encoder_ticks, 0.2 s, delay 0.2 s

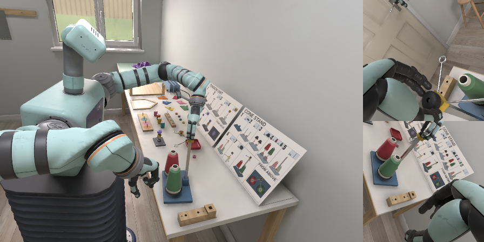R joints 75 132 -58 131 155 -62 -15, 331 -337 312, 0 0 -100, 69 72 0, 18, tips 13 18 104, 13 61 105, 5 37 62. L joints 102 48 -73 92 141 -72 -13, 471 -8 277, 0 0 -100, 9 100 0, 30, tips 13 -18 104, 20 -61 105, 5 -61 105. Torso joints 235. Base. Camera 376 -724 701, 7 89 -46, 100 -3 8
2899,3546,1386,3538,3814,1344,1880,18,13,18,104,13,61,105,5,37,62,3210,2594,1212,3096,3656,1231,1895,30,13,-18,104,20,-61,105,5,-61,105,235,0,0,2048

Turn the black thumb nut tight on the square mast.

2899,3546,1385,3537,3814,1344,1879,18,13,19,104,13,61,105,5,37,62,3349,2658,1049,3266,3330,1441,2446,31,13,-18,104,20,-61,105,5,-61,105,235,0,0,2048
